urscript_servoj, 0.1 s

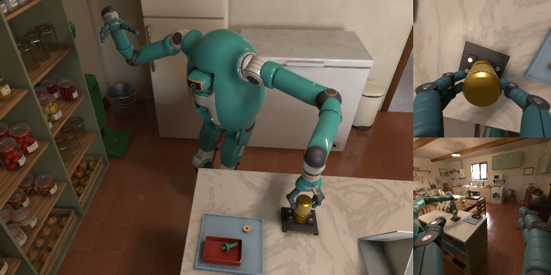R joints 42 55 32 118 -60 76 -104, 382 -231 514, 34 94 -7, 94 -34 1, 126, tips 0 -75 146, 12 74 147, -12 74 147. L joints -23 84 28 80 -92 85 -54, 253 691 105, -1 0 -100, 82 -57 -1, 57, tips 0 38 145, 12 -37 146, -12 -37 146. Torso joints 468. Base. Camera 1023 1030 1047, -52 -58 -63, -74 68 -2
servoj([0.7317, 0.9679, 0.5609, 2.0557, -1.0532, 1.3235, -1.8180]) # right
rq_move(0) # right
set_thumb([0.000, -0.075, 0.146]) # right
set_index([0.012, 0.074, 0.147]) # right
set_middle([-0.012, 0.074, 0.147]) # right
servoj([-0.4013, 1.4641, 0.4921, 1.3998, -1.6008, 1.4751, -0.9373]) # left
rq_move(139) # left
set_thumb([0.000, 0.038, 0.145]) # left
set_index([0.012, -0.037, 0.146]) # left
set_middle([-0.012, -0.037, 0.146]) # left
set_torso([0.468])
set_base([0.000, 0.000, 0.0000])

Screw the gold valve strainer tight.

servoj([-0.3925, 1.4569, 0.4942, 1.3958, -1.6054, 1.4835, -0.4699]) # left
rq_move(137) # left
set_middle([-0.012, -0.038, 0.146]) # left
set_base([0.000, 0.000, -0.0001])
